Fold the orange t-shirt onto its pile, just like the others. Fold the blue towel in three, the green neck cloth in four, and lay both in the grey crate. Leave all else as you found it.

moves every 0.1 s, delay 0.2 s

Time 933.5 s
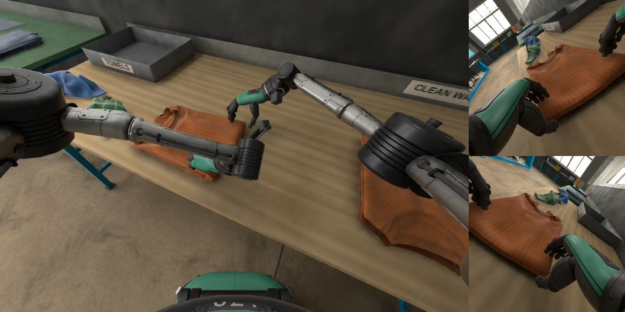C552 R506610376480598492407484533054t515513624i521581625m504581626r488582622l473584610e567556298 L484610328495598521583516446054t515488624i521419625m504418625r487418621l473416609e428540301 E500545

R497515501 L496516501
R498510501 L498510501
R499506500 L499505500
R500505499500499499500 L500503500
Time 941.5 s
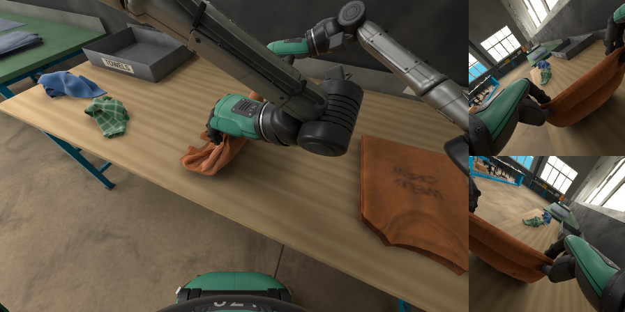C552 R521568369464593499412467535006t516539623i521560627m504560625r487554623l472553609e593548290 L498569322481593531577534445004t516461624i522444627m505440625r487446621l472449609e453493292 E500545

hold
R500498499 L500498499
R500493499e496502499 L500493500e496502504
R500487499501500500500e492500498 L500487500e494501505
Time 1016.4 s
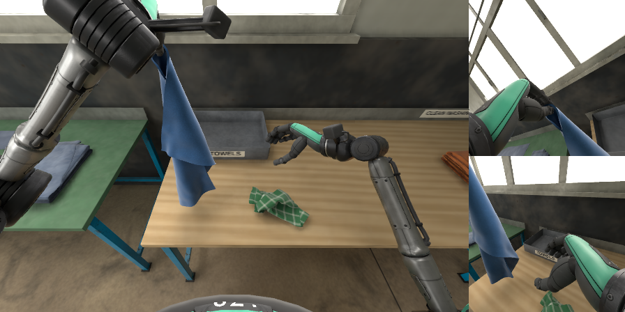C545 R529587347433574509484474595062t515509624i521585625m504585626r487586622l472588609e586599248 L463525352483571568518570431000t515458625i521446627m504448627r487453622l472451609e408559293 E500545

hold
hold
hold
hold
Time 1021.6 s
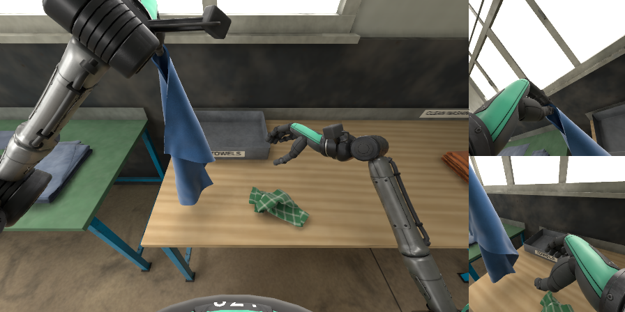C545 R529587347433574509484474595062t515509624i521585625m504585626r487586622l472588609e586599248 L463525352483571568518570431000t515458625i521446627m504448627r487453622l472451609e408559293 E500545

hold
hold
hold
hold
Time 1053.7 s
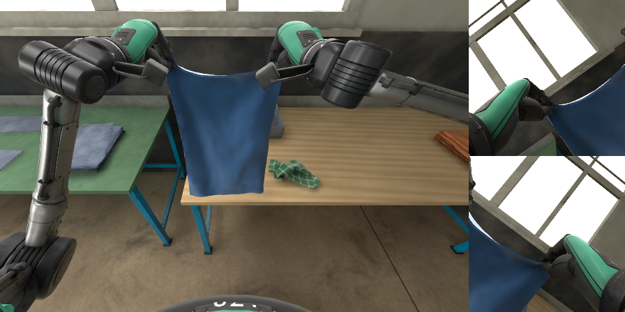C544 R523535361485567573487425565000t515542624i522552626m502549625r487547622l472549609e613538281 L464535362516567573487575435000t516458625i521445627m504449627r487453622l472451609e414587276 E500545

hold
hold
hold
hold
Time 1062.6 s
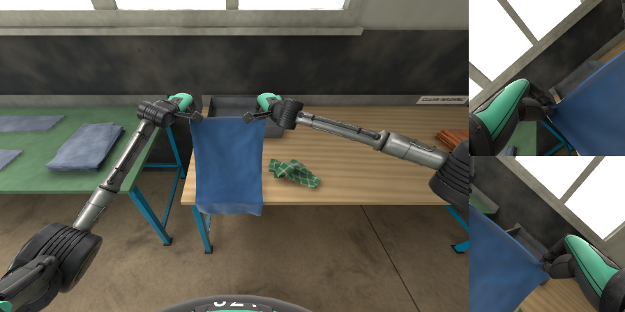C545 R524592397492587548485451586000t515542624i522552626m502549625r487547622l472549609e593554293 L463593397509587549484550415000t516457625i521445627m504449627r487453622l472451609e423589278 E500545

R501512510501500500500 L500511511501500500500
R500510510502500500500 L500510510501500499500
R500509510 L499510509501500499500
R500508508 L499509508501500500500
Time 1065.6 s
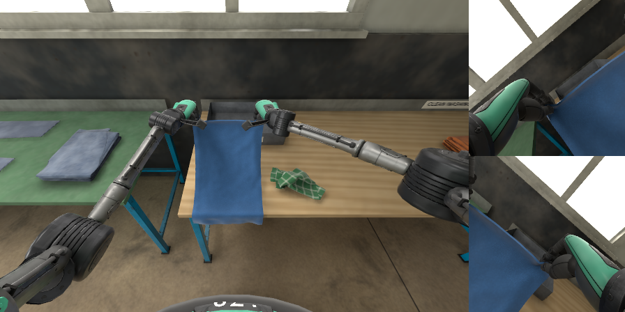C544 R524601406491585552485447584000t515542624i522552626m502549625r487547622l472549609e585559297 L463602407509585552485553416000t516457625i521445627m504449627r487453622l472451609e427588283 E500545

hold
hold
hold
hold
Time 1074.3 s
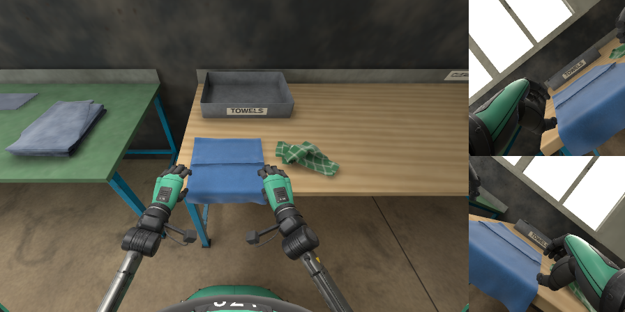C548 R524624333488572569488430570042t515518624i521575625m504575625r487575622l472577610e567601206 L462625333512572568487569429041t515481624i521425625m504425625r488425622l472423609e433599202 E500545

R501513476499500500500 L500513476499500500500
R501514479499500500500 L501514478499500500500
R500514482498500500500 L501514481
R500512485 L500512485499500500500
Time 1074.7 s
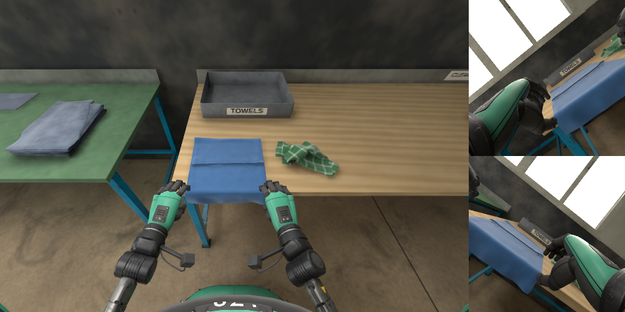C548 R525629320488573567488432572042t515518624i521575625m504575625r487575622l472577610e556594190 L462630320512573567487568428041t515481624i521425625m504425625r488425622l472423609e435593190 E500545

R501508491 L500507492
R500503497
hold
L500500500
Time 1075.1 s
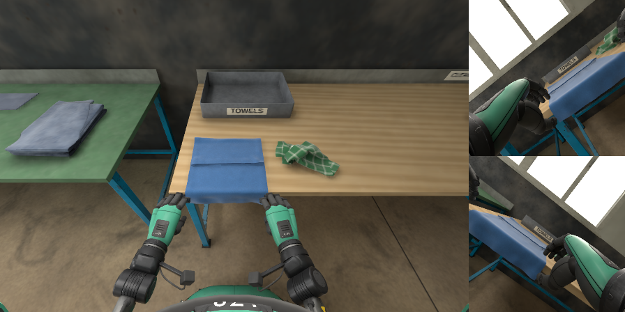C548 R525634315488574566488432573042t515518624i521575625m504575625r487575622l472577610e550591187 L462634315512574566487567427041t515481624i521425625m504425625r488425622l472423609e436591188 E500545

R500499501 L500499501499500501500
R500494507499500499500 L501495507498500501500
R499489515498500499500 L502490514497500500500
R499487520497501499500 L503487520497500500500
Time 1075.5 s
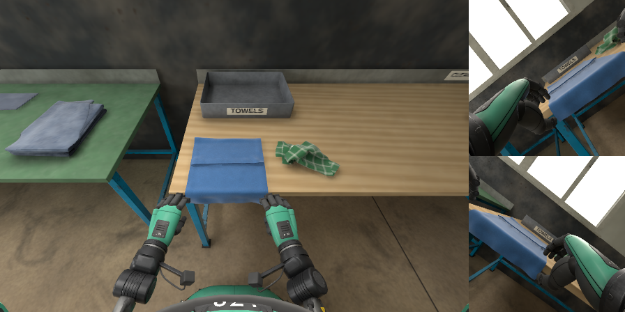C548 R525634315488574566488433573042t515518624i521575625m504575625r487575622l472577610e550591187 L462634315512575566487567427041t515481624i521425625m504425625r488425622l472423609e436591188 E500545

R499487523495501499500 L503487523496500501500
R498486525495500499500 L503486525495499501500
R497485527495500499500 L503485528495499501500
R497486529495501499500 L503487530495500501500e494515534
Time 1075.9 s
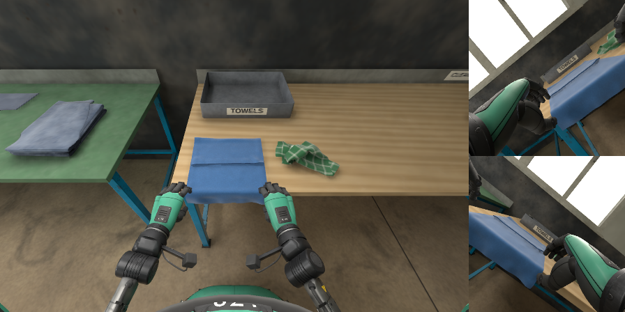C548 R524628324490578562487437577042t515518624i521575625m504575625r487575622l472577610e573598203 L463629324511578561486562423041t515481624i521425625m504425625r488425622l472423609e434597197 E500545

R496488532494501498500 L503489531495500501500e486514539
R496492534494500498500 L503492533494499501500e483512544
R496494535494500499500 L503495535494499501500e487510546
R496497537494501499500 L504497537495499501500e495507546
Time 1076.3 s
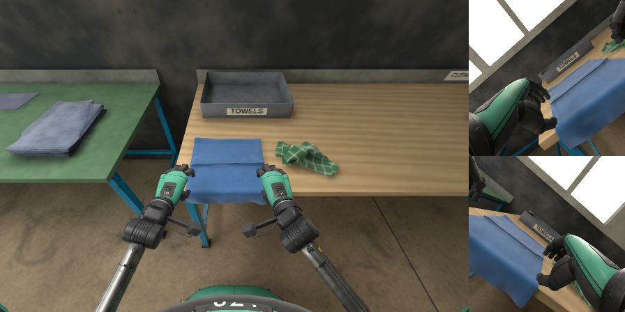C548 R523623335491582556487443581042t515518624i521575625m504575625r487575622l472577610e578602218 L464625336509583556486556419041t515481624i521425625m504425625r488425622l472423609e432602208 E500545

R496499538495501499500 L505499538495500501500e502506545
R495500539495500499500 L505501538495500500500e506503545
R495502539495500500500 L505502538494499500500e506500544
R496502538495501500500 L505502537495499501500e502496544
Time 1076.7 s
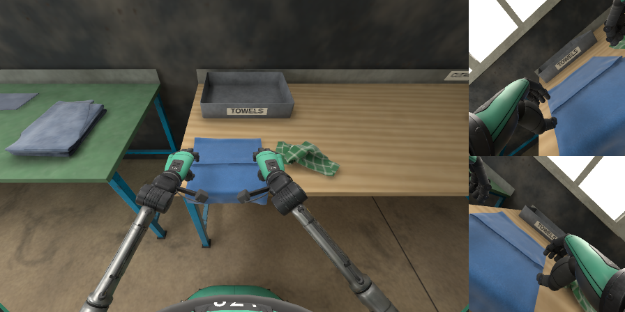C548 R522622351493587549487451586042t515518624i521575625m504575625r487575622l472577610e576603237 L466624351507587548486549414041t515481624i521425625m504425625r488425622l472423609e429605229 E500545

R496503535495501499500 L504503535495500501500e497493542
R497504531496500499500 L502504531496500501500e499492536
R498505527496500499500 L501505527496499500500e503493530
R499507522 L501508522
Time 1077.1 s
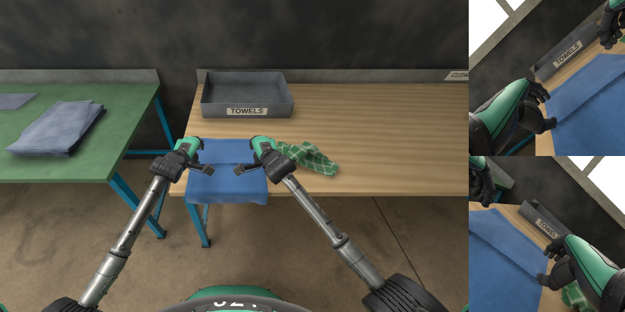C548 R520624367495591541487458590042t515518624i521575625m504575625r487575622l472577610e571601254 L468626367506591541486541410041t515481624i521425625m504425625r488425622l472423609e430604248 E500545

R499510518499500500500 L501511518499500500500e500494518
R500514514 L501514514e495493515
R500515511 L499515510500500500500e497495510
R500510505 L499510505
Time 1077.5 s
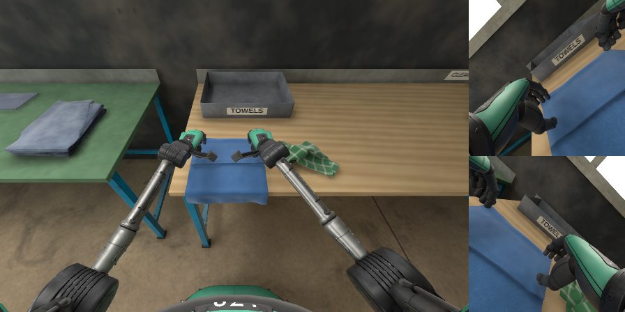C548 R519627378495593537487462592042t515518624i521575625m504575625r487575622l472577610e567598264 L468629377505593537487537408041t515481624i521425625m504425625r488425622l472423609e431601259 E500545

hold
hold
R500499500
R500500500
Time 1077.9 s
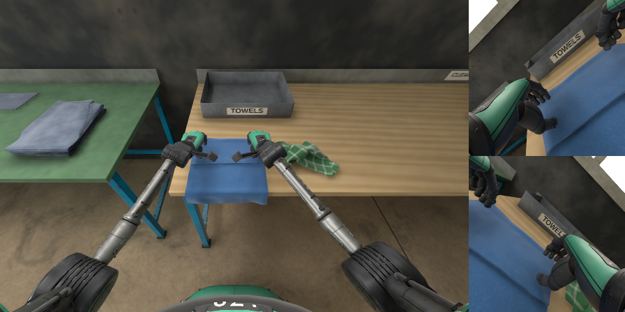C548 R519632380495593537487462592042t515518624i521575625m504575625r487575622l472577610e566598265 L468634380505593536487537408041t515481624i521425625m504425625r488425622l472423609e431599262 E500545

R500503500 L500503500
R500506500 L500506500
R500505500 L501505500
R500503500 L501502500
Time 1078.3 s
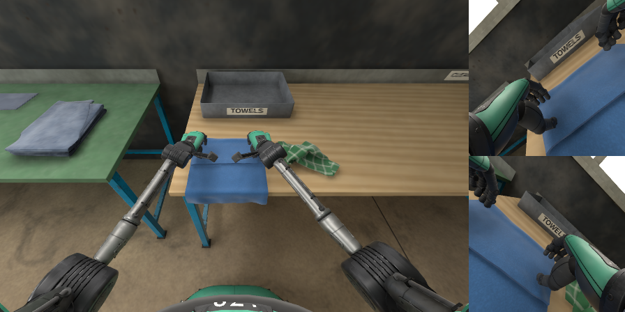C548 R519632381495593538487462592042t515518624i521575625m504575625r487575622l472577610e566598266 L468634380505593537487537408041t515481624i521425625m504425625r488425622l472423609e431599262 E500545

L500501500
R500501500
R500501500
R500502500
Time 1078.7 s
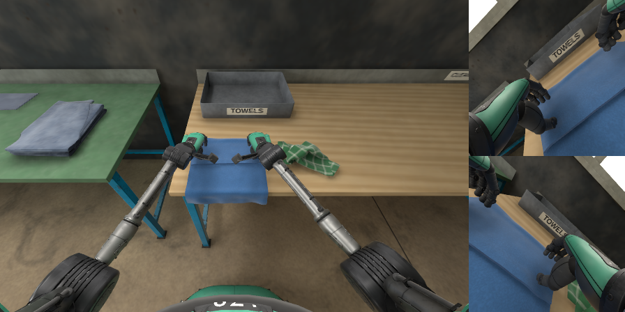C548 R519634381495593538487462592042t515518624i521575625m504575625r487575622l472577610e565598266 L468635380505593537487537408041t515481624i521425625m504425625r488425622l472423609e431599262 E500545

L500501500
R500501500
R500501502 L500501502
R500501505t500500501 L500501505
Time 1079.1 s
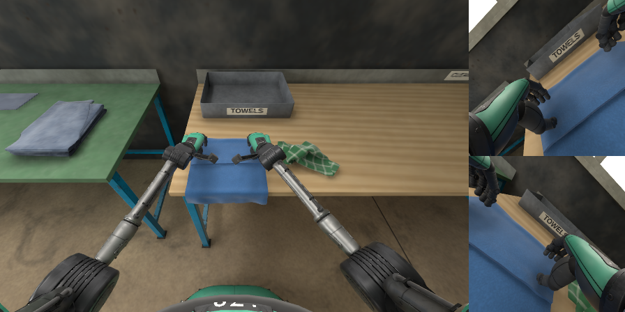C548 R519634381495593538487462592041t515519624i521575625m504575625r487575622l472577610e565598266 L468635380505593537487537408041t515481624i521425625m504425625r488425622l472423609e431599262 E500545

R500501508 L500501508
R500501510 L500500510
R500501510 L500501511
R500502510 L500501510
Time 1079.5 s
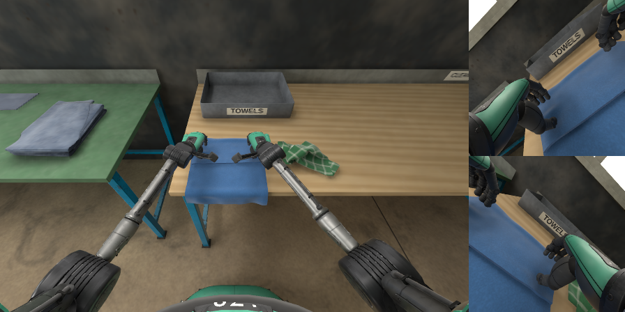C548 R519634383495593538487462592041t515519625i521575625m504575625r487575622l472577610e564597268 L468635383505593536487537408041t515481624i521425625m504425625r488425622l472423609e432598265 E500545

R500502510 L500500510
R500501510t500499500 L500501509
R500501509 L500501509
R500501507 L500501507
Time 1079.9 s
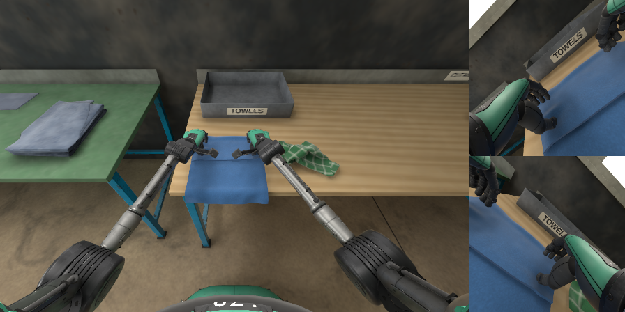C548 R519634387495593537487462592041t515519625i521575625m504575625r487575622l472577610e562595272 L468635387505593536487537408041t515481624i521425625m504425625r488425622l472423609e433597268 E500545

hold
L500500502
hold
Rt500500499
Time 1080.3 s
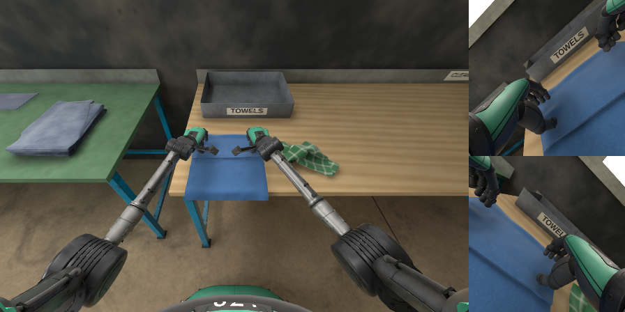C548 R519634389495593537487462592042t515518625i521575625m504575625r487575622l472577610e562594273 L468635389505593536487537408041t515481624i521425625m504425625r488425622l472423609e434596270 E500545

hold
L500501500
Lt501501501
hold
Re506496504
Re513493507
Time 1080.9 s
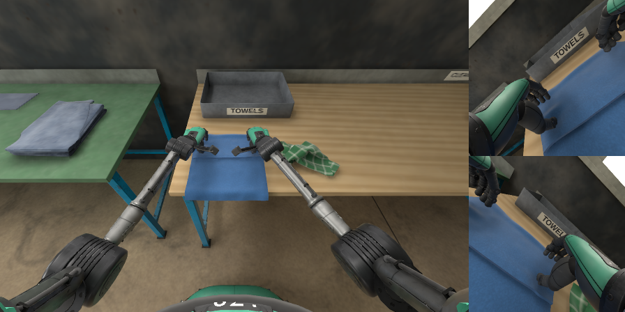C548 R519634389495593537487462592042t515518624i521575625m504575625r487575622l472577610e562594273 L468635389505593537487537408041t515481625i521425625m504425625r488425622l472423609e434596270 E500545

Rt501500501e515491509
R501501501e515490510
R501496499e514493506 L500497499
R501490495501500501500e512498499 L498490496502500499500t500501499
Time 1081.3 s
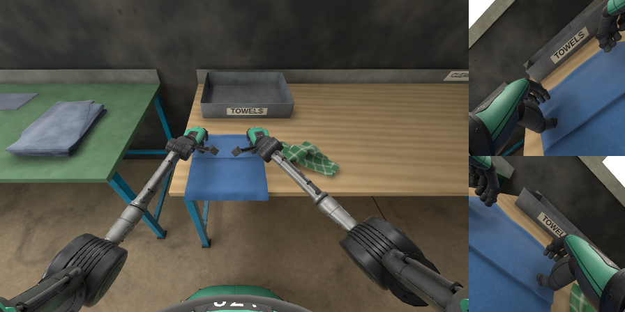C548 R519634389495593538487462592042t515518624i521575625m504575625r487575622l472577610e566592275 L468635389505593537487537408041t515481625i521425625m504425625r488425622l472423609e434596270 E500545

R501485492502500501500e511502494 L496485492503500499500
R501484488503500501500 L496483489504500499500
R501487484504500501500 L496487485504500500500
R501490481505500501500 L497491481505501500500t500499500
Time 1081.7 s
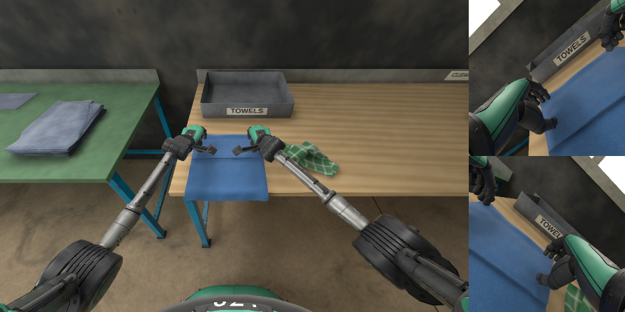C548 R519630387495592539487460591042t516519625i521575625m504575625r487575622l472577610e572590275 L467631386506592539487540409042t515482624i521425625m504425625r488425622l472423609e432597267 E500545

R502493477505499501500 L496494477506501499500
R503495473505499501500 L496495473506501499500
R503495470506499501500 L497495470506501499500
R503495466506499501500 L497496466506501499500
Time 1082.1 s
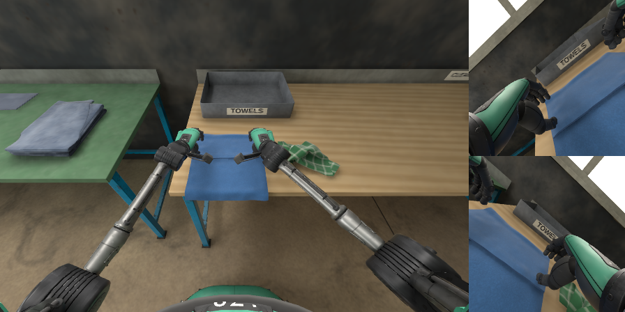C548 R520626378493589546487454588042t516518625i521575625m504575625r487575622l472577610e577594267 L466627378507588546487547413041t515481624i521425625m504425625r488425622l472423609e428600257 E500545

R503496463506499501500e516507466 L498497463506501499500
R504498462507499501500e515505464 L497498461506501499500
R504499461507499501500 L497499461507501499500
R503499462507499501500 L497500462507501499500
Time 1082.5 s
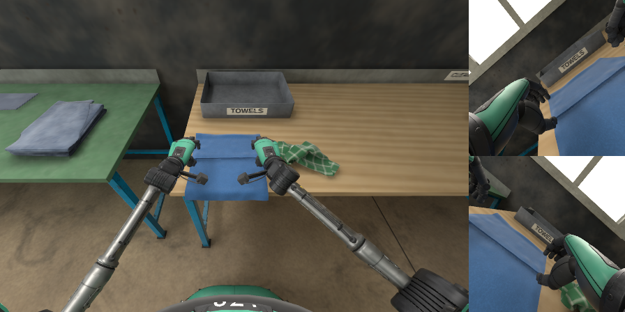C548 R522623363491584554487445583042t516518625i521575625m504575625r487575622l472577610e583598253 L465625363509583554486555418041t515481624i521425625m504425625r488425622l472423609e425604241 E500545

R503501462508499501500 L498501462508500499500
R503503462509499502500 L497503462509500499500
R503504462509500502500 L497504462509500498500
R502504463509500502500e487499449 L497505463509500498500
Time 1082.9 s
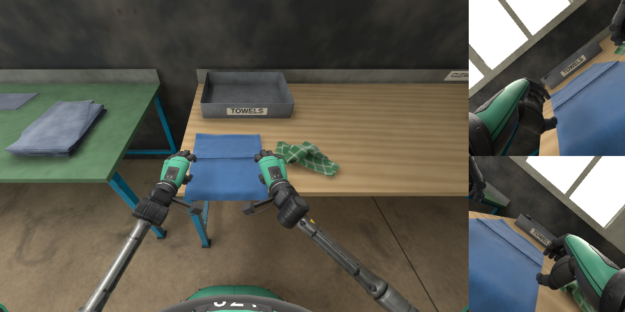C548 R523623345489575565487434574042t516518625i521575625m504575625r487575622l472577610e586600230 L463625344511575565487566426041t515481624i521425625m504425625r488425622l472423609e427603215 E500545

R502506465509500502500e491495456 L497506465509500499500
R502508467509500501500e498492467 L498507468509500499500
R501508471508500501500 L499508472508500498500
R500509476508500502500 L499509476507500498500
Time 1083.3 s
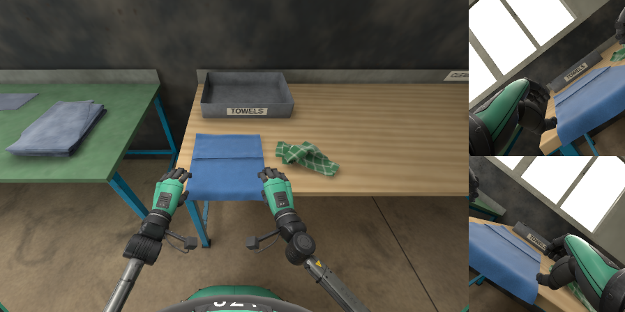C548 R525625330487566574489425565042t516518625i521575625m504575625r487575622l472577610e583598211 L462626330513565575488576436041t515481624i521425625m504425625r488424622l472423609e437598198 E500545

R500512481507500502500 L500512481507500499500
R500516485506500501500 L500517485506500499500
R500519488505500501500 L500520488505500499500
R499520490504499501500 L500519491504500499500
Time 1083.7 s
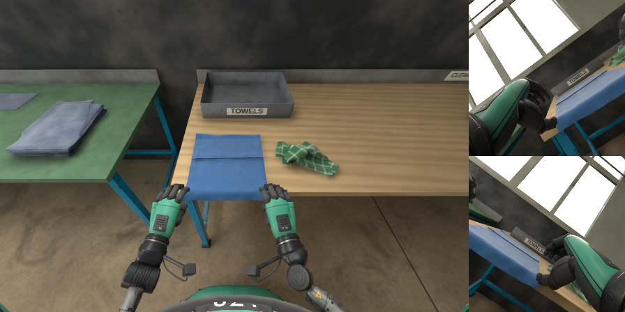C548 R524628322486558580490418557042t516518625i521575625m504575625r487575622l472577610e587595209 L462630322514558580490582443041t515481624i521425625m504425625r488425622l472423609e442594192 E500545

R499515493503499500500 L500514494503500499500
L500507498
hold
L500500500
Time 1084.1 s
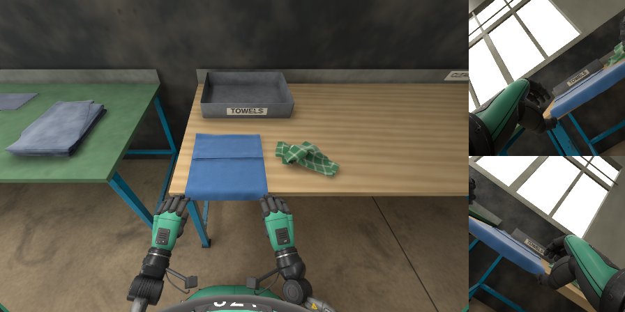C548 R524635318485553584491415552042t516518625i521575625m504575625r487575622l472577610e589595212 L462637318515553584491585448041t515481624i521425625m504425625r488425622l472423609e447595192 E500545

R500500500
hold
hold
R501501500
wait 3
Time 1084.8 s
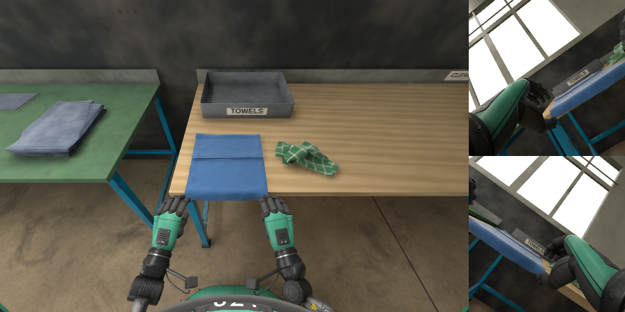C548 R524636318485553583491415552042t516518625i521575625m504575625r487575622l472577610e590595212 L462637318515553584491585448041t515481624i521425625m504425625r488425622l472423609e447595192 E500545

R500502503501501500500t499494499i500506500m500506500r500506500l500506500 L500502503t500506500i500494500m500494500r500494500l500494500
R500505506l500507500 L500505506501500500500e496505507
R500507508501500501500t500495500r500505500 L500506508i500495500e494506509
R500507508 L500506509501500500500e496506510
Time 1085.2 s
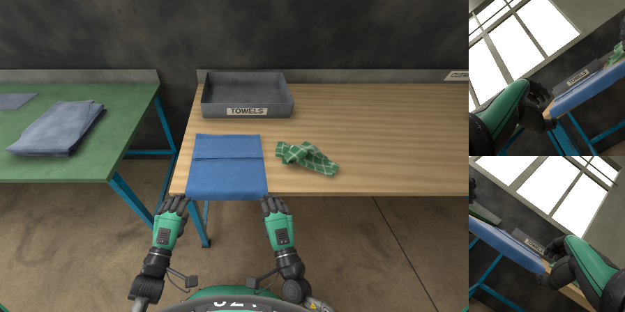C548 R525637319486552584491415552051t515514624i521580625m504580625r487580622l472582610e589596214 L462638319515552584491585448050t515485624i521421625m504420625r488420622l472418609e446596194 E500545

R500507510502500500500 L501507510502500500500r500499500l500499500e498507512
R500507511502500500500 L501507511
R500506512 L500507512501500500500
R500506512501500500500 L500505513501500500500
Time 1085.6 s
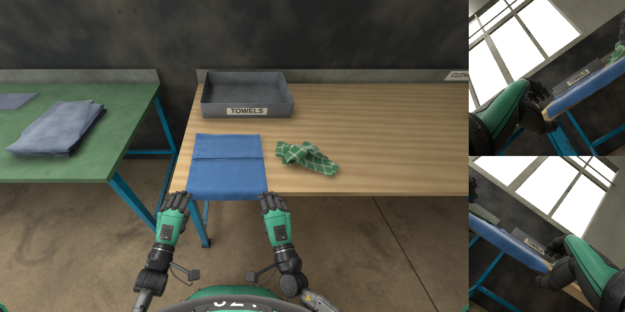C548 R525639323486550585492414550054t515512624i521581625m504581625r487582622l472584610e588597217 L462640323515550585491586450053t515487624i521419625m504419625r488418622l472416609e445598197 E500545

R500505513 L500504513501500500500
R500503513501500501500 L500503513501500500500
R500502512501500501500 L500502512501500500500
R500500511502500500500 L500500511502500500500
